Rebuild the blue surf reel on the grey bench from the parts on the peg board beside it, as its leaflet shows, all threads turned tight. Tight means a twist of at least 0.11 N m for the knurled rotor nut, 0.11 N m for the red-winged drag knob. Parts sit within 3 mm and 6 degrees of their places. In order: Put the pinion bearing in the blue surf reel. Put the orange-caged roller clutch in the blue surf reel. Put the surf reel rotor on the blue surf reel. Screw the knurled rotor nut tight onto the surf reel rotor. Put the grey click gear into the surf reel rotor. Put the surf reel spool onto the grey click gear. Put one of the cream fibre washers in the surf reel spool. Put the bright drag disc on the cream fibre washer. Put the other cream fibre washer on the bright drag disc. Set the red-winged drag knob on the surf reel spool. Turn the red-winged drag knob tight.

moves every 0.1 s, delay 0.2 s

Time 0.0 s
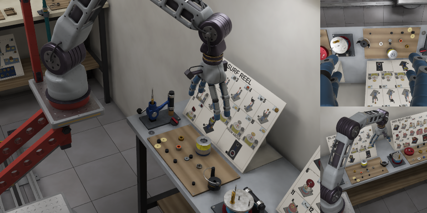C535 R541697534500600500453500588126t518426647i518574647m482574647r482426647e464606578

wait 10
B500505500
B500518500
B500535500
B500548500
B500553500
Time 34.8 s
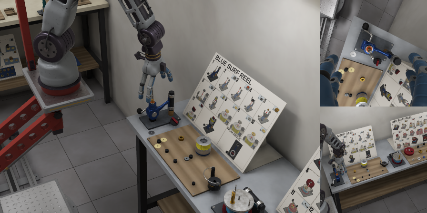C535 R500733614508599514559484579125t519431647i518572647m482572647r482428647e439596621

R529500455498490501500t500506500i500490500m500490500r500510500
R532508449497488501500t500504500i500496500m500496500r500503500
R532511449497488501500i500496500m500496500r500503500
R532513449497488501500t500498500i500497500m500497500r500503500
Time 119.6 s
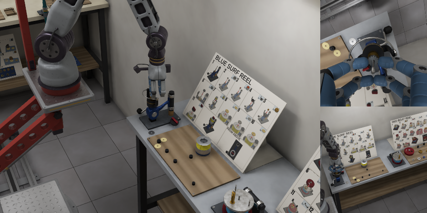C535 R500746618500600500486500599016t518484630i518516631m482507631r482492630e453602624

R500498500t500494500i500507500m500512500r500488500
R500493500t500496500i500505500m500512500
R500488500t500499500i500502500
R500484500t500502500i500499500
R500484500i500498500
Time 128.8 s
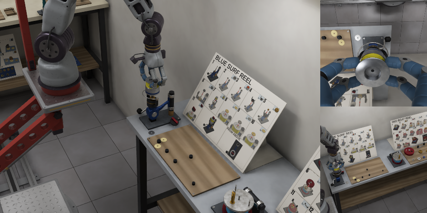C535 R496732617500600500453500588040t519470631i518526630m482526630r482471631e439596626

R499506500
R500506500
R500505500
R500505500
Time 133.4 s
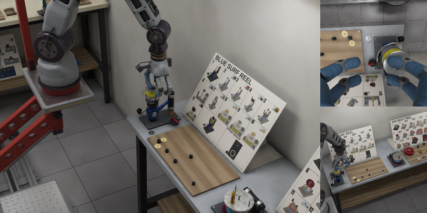C535 R504737602500600501455499589041t518471633i518528631m482528631r482472631e450602616

R513546475499501500500t500504499
R509550482499501499500
R506549490t500503499i500497499m500497499r500503499
R503544494t500507497i500490496m500490496r500510496
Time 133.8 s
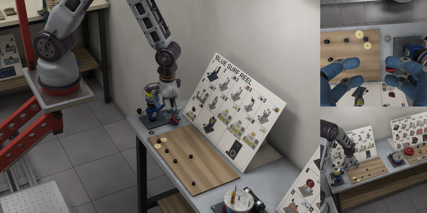C535 R511753589499600501457499590039t518472631i518526631m482526631r482474631e465613606

R501534497t501500500i500499500m500499500r500501500
R500523499t500500501i500502501m500503501r500497501
R500511500i500505502m500505502
R500504500
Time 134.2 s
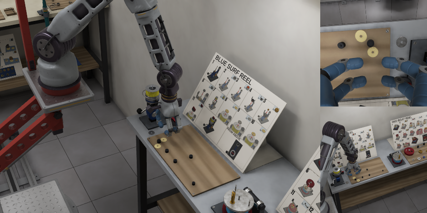C535 R512768587500600500457500590028t518476629i518521629m482520629r482480629e473622602

hold
hold
hold
R500508500
R500517500
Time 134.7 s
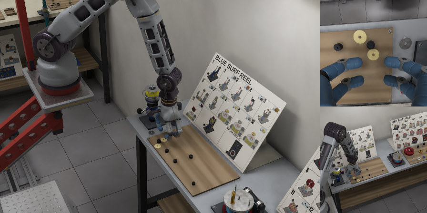C535 R512771587500600500457500590034t518475631i518525631m482525631r482475630e474624602

R500520500
R500515500
R500508500
R500503500
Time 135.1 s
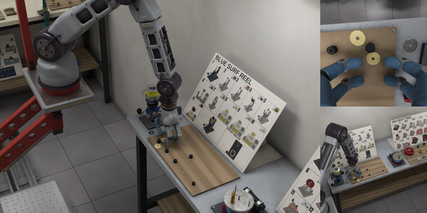C535 R512777587500600500457500590034t518475631i518525631m482525631r482475630e477627600

hold
hold
R500501500
R500502500
R500500500
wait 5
Rt500502500i500499500m500499500
Rt500505500i500496500m500496500r500504500
Rt500506500i500495500m500495500r500505500
Ri500495500m500495500
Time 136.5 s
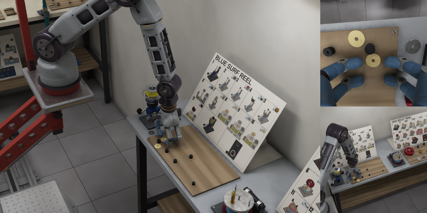C535 R512778587500600500457500590033t518476631i518525631m482525631r482475630e478629600

Ri500495500m500495500r500505500
Rt500501500i500495500m500495500r500505500
Rt500502500i500495500m500495500r500505500
Rt500503500i500495500m500495500r500505500
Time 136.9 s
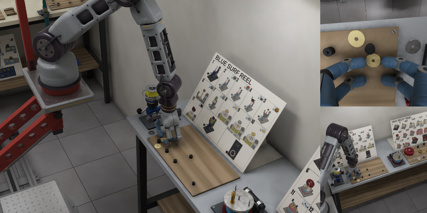C535 R512778586500600500457500590022t518481631i518519631m482519631r482481630e478629600

Rt500498500i500499500m500495500r500505500
R500501500i500500499m500495500r500505500
Rm500495500r500505500
Rm500495500r500505500
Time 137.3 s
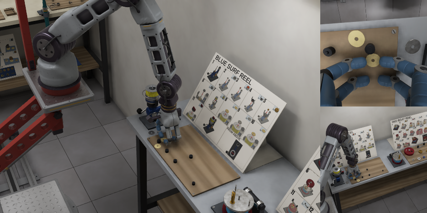C535 R512778587500600500457500590020t518481631i518517631m482513631r482486630e478629600

Rm500495500r500505500
R500501500m500495500r500505500
Rt500503500m500499500r500501500
Rt500505499i500496499m500497498r500503498
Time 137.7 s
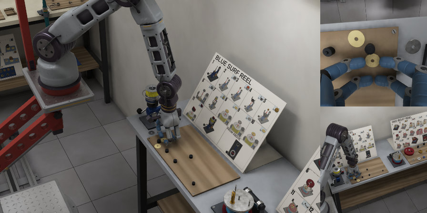C535 R512778587500600500457500590021t518480630i518517630m482507631r482492630e478629600

Rt500508498i500492497m500493496r500506496
Rt500508497i500489496m500491495r500508495
Ri500489495
Ri500488495r500508496
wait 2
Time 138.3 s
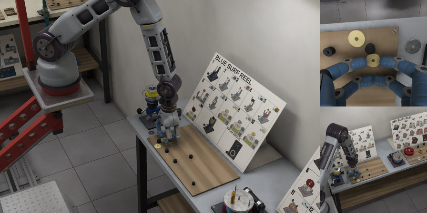C535 R512778586500600500457500590019t518482631i518517631m482505630r482494630e478629600

R500490500500501500500
R499477501500503500500
R499461504500507500500
R498452507500513500500
R497446510500521500500
R494447513500529501500
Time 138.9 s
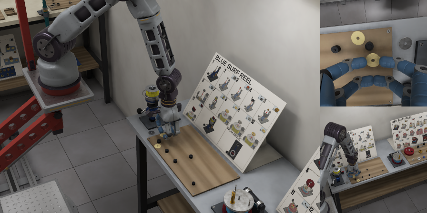C535 R512770587500600500461500592019t518482631i518517631m482505630r482494630e474623602

R493451517501536501500
R491455520501541500500
R489458521500544500500
R488460522500546501500
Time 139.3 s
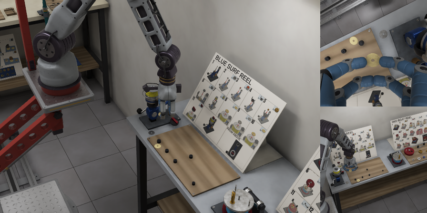C535 R509747593500600500505500600019t518482631i518517631m482505630r482494630e456606612

R487462522500546501500
R486465523500546500500
R484472524500546500500
R485482524501544500500
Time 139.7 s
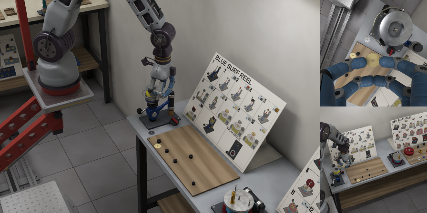C535 R504731602500600500564500577019t518482631i518517631m482505630r482494630e442597620

R486504520501537501500
R490522515500528501500
R494529509500516501500
R497522504
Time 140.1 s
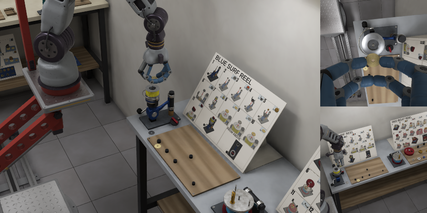C535 R498727611500600500595500531019t518482631i518517631m482505630r482494630e437595624

R500512500
R500504500
hold
R500500500500501500500
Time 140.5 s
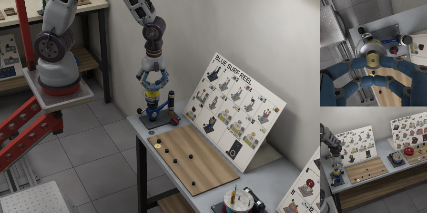C535 R497735613499600500598501522019t518482631i518517631m482505630r482494630e442597623

hold
hold
hold
R500501500
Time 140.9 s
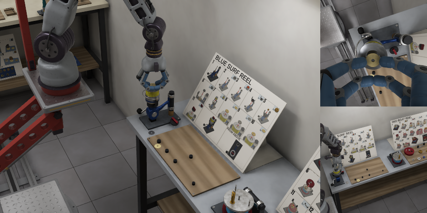C535 R497735613499600500598500521019t518482631i518517631m482505630r482494630e442597623

R500503500
R500505500500499500500
R500506500
R500506500
R500506501
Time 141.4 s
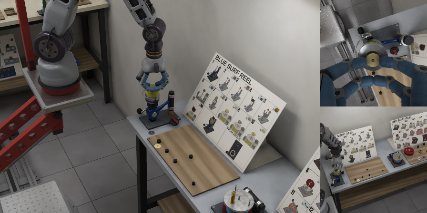C535 R497736613499600500598500522019t518482631i518517631m482505630r482494630e443598623

R500505501
R500505500
R500505500
R500500500
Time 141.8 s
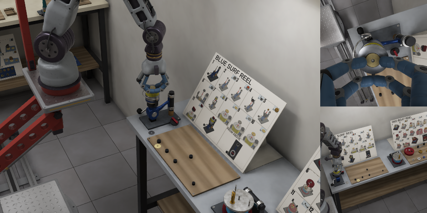C535 R497738613500600500598500522019t518482631i518517631m482505630r482494630e445598623

hold
hold
hold
hold
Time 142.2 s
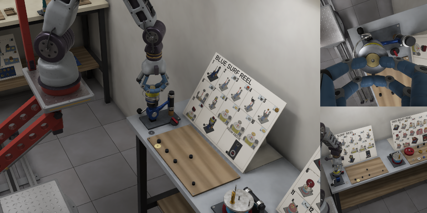C535 R497738613499600500598500522019t518482631i518517631m482505630r482494630e445598623

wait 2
Rt500504498i500495497m500496498r500504498
Rt500499500i500499500m500499500r500501500
Ri500501500m500501500r500499500
R500500500
Rt500498500i500502500m500501499r500499499
Ri500503500m500502499r500498499
R500499500t500495500i500506500m500506500r500494500
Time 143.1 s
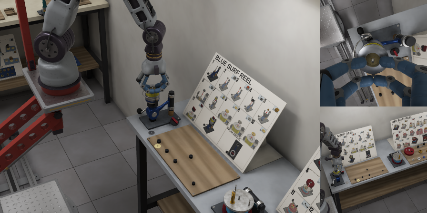C535 R497738613499600500598500522021t518481631i518518631m482507630r482492630e445598623

R500498500t500494500i500508500m500513501r500487501
R500490500t500492501i500509500m500516501r500485501
R500484500t500496500i500506499m500513500
R500486500t500499500i500502499r500493500
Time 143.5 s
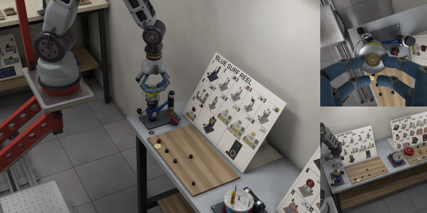C535 R497737613499600500598500522035t518474631i518526631m482518631r482481631e443598623

Rt500502499i500499500m500503500r500497500
Ri500498500
Ri500498500
hold
R500495498500504499500
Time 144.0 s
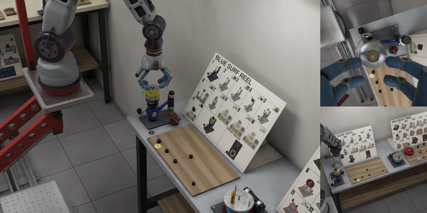C535 R497733613500600500598500522036t518474631i518527631m482525630r482475631e441597624

R499486495499510499500
R498483490497520500500
R498489486495531500500
R498497483493540501500
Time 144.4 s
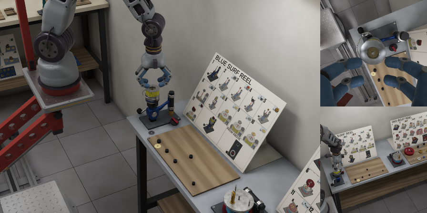C535 R497729611500600499600500508036t518474631i518526631m482525630r482475631e437595624

R498501482493543502500
R499504483493544503500
R499505484493544504500
R500506486494544505500
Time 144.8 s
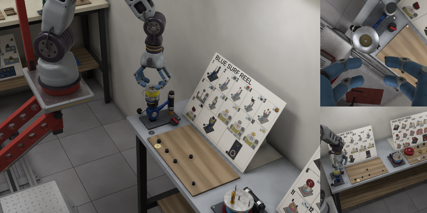C535 R496729604495599491588501453036t518474631i518526631m482525630r482475631e439596623

R501506486495544505500
R502506487496544506500
R503507488496544507500
R504509488497544507500
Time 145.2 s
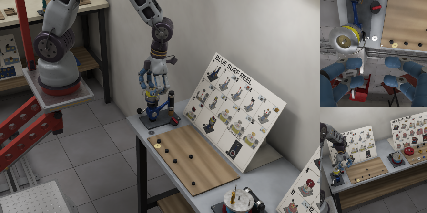C535 R496731598481598492544501410036t518474631i518526631m482525630r482475631e447600619

R505511489499544507500
R505514490500544507500
R505519492501544508500
R504525494503544507500
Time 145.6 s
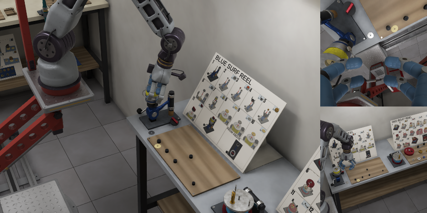C535 R497735594470595506484501401036t518474631i518526631m482525630r482475631e456606612

R503533496504544506500
R500542501504540505500
R497550507503533504500
R493551511503523503500
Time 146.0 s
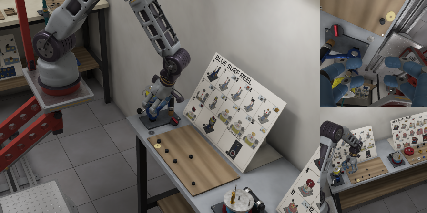C535 R498748593472592528430501428036t518474631i518526631m482525630r482475631e465616600

R491547514502514501500
R491539513501508500500
R493528511
R496517506
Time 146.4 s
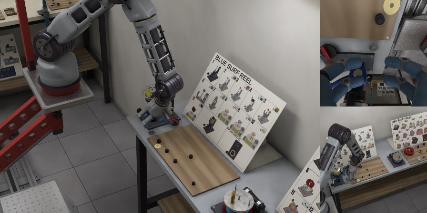C535 R496767599477590538415500447036t518474631i518526631m482525630r482475631e473626594

hold
hold
R500500500
hold
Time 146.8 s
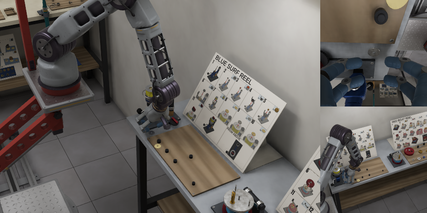C535 R495771600477590538415501448036t518474631i518526631m482525630r482475631e475629593

R500501501
R498507502
R496515504
R496517505
R497514505
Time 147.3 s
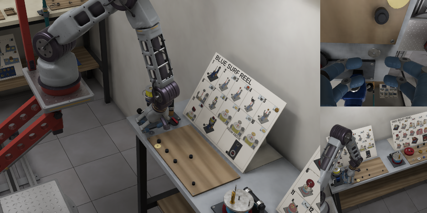C535 R494774601477590538415501448036t518474631i518526631m482525630r482475631e477631593

R498508503
hold
hold
Rt500501500i500499500m500498500r500502500
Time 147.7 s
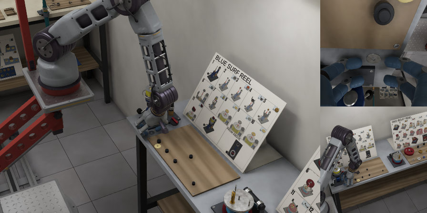C535 R493778602477590538415501448035t518474631i518526630m482525630r482475631e479633593

Rt500505500i500495500m500495500r500505500
hold
Ri500495500m500495500r500505500
Rt500502500i500496500m500495500r500505500
Rt500502500i500496500m500495500r500505500
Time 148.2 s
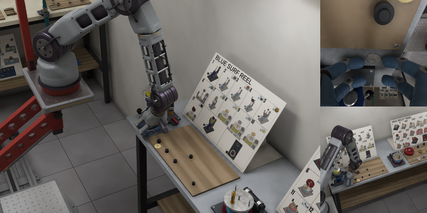C535 R493778602477590538415501448026t518479631i518521630m482520630r482479631e479633593

Rt500503500i500496500m500495500r500505500
Rt500504500i500496500m500495500r500505500
Rt500504500i500496500m500495500r500505500
Rt500499500i500501500m500495500r500505500
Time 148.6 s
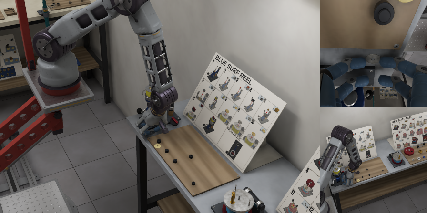C535 R493778602477590538415501448020t518481631i518517630m482515630r482485631e479633593

Rm500495500r500505500
R499501501m500495500r500505500
Rm500495500r500505500
Rt500502500i500499500m500499500r500501500
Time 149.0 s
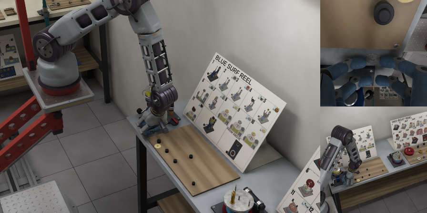C535 R493778602478590538415501448021t518481631i518518630m482509631r482491631e479633593

Rt500505499i500495499m500497498r500503498
Ri500495498m500497497r500504497
Rt500505499i500494498m500496498
Rt500505498i500493497m500496498r500504498
Rt500506497i500492496m500495497r500505497
Ri500491496m500494497r500506497
Rt501507496i500490495m500494496r500507496
Ri500489495m500493496
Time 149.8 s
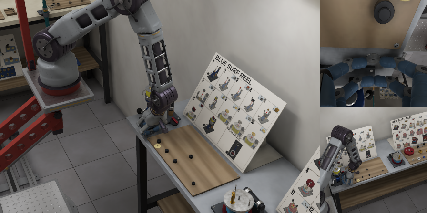C535 R493778602478590538415501448019t518482631i518518631m482506629r482494630e479633593

R502494497
R505482493
R508467488500496500500t499506497i500490495m500494497r500506497
R510453484500491500500t499504498i500493497m500497499r500503499
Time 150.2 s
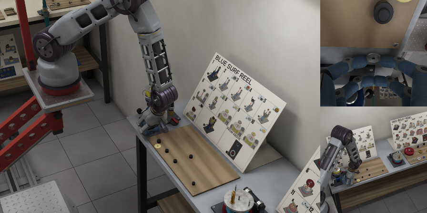C535 R494776602478590538415501448019t519483631i518518631m482506629r482494630e478633593

R510444484500483500500
R507440487500473501500t500505498m500496498r500504498
R504445493500463501500i500492496m500495497r500505497
R501451499500455501500t500506497i500491496m500494497
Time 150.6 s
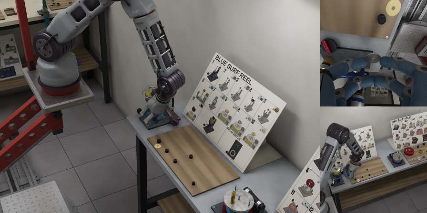C535 R497754595470590531429501430019t518483631i518518631m482506630r482494630e468619598

R499460504500451501500t500507496i500490495m500494496r500506496
R498468508500449501500i500489495m500493496r500507496
R497475510500450501500
R497480512500450500500i500490496m500494497r500506497
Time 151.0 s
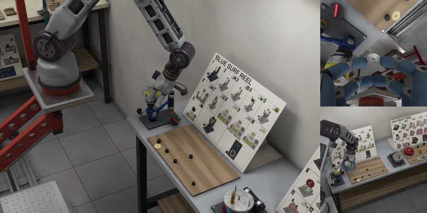C535 R496738595458590510477500403019t518483631i518518631m482506629r482494630e464613608

R497483513500450500500t501505497i500493497m500497498r500503498
R497485514500450500500t501504498i500494497
R498486515500451500500m500497499
R499486516500451500500t500505497i500493496m500496498r500504498
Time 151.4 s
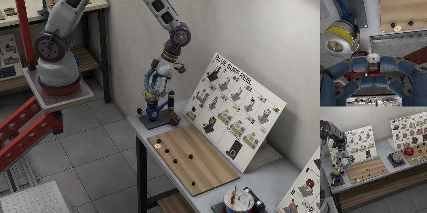C535 R495730599461590480546500411019t518483631i518518631m482506630r482494630e458606620

R501488518500450500500i500492496r500505498
R501490519500450500500t499506497i500491496m500494497r500506497
R501498519500452500500t500507496i500490495m500494496r500507496
R501508518500455500500i501489495m500493496
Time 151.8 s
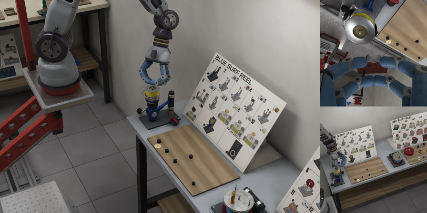C535 R496725606487590458596500470019t519483631i518518631m482506630r482494630e443597632

R501516515500465500500
R500520509501479500500
R500517504501491500500i501490495m500494496r500506496
R500510501t499505497i501493496m500497498r500503498
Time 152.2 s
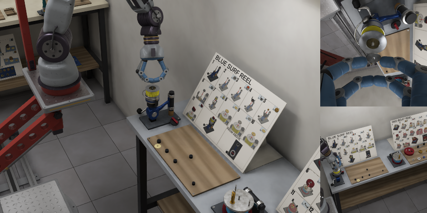C535 R497729612509590457598500520019t519483631i518518631m482506630r482494630e439596634

Rt499504498i501494497m500498499r500502499
Ri501494497
Ri501494497
Ri501494497
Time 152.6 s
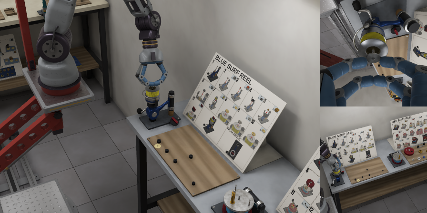C535 R497732612509590457598500522019t518483631i518518631m482506630r482494630e441596635

R500502500
R500504501
R499506501
R499506500
R500506500
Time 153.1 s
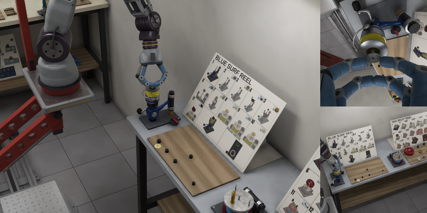C535 R497733612509590457598500522019t518483631i518518631m482506630r482494630e442597635

R500505500
R500505500
R500505500i501494498
R500504500i501494498
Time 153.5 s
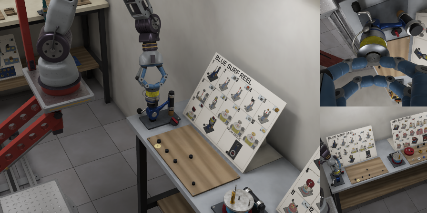C535 R497735612509590458598500522019t518483631i518518631m482506630r482494630e444598635

R500500500i501493497m500496498r500504498
Rt500505498i501493497
Ri501493497
Ri501493497
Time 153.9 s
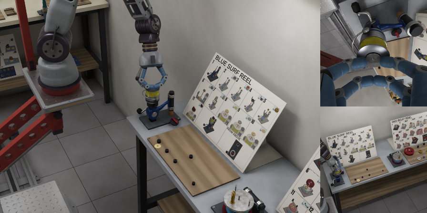C535 R497736612509590458598500522019t518483631i518518631m482506630r482494630e444598635

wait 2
Rt500503499i501495498m500497499r500503499
Rt500501500i500498500m500499500r500501500
Rt500499500i500501500m500501500r500499500
R500500500
Rt500498500i500502500
Rt500498500i500502500m500501500r500499500
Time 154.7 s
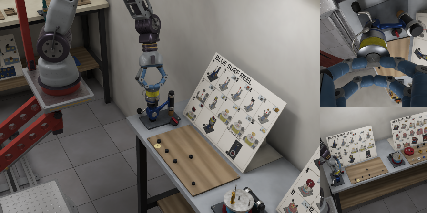C535 R497736612509590458598500522020t518482631i518518631m482507630r482493630e444598635

R500499500t500496500i500504500m500503500r500497500
R500498500t500492501i500508500m500510500r500490500
R500490500t500491500i500510500m500516500r500484500
R500484500t500494500m500515500r500486500
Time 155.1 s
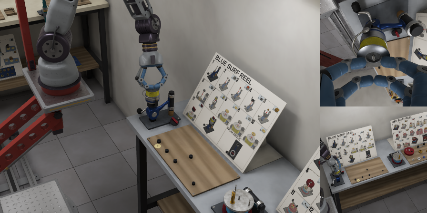C535 R497735612509590458598500522026t518479631i518521631m482509630r482491630e444598635

R500486500t501499500i500503500
Rt501502499r500496500
Ri500498499
Ri500497499
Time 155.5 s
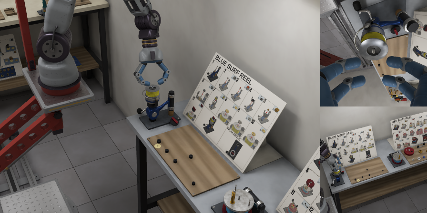C535 R497731612510590458598500522041t518472631i518529631m482524630r482476630e440596635

Ri500497500
R500497499501502500500
R500491497503504501500
R501496485506509501500
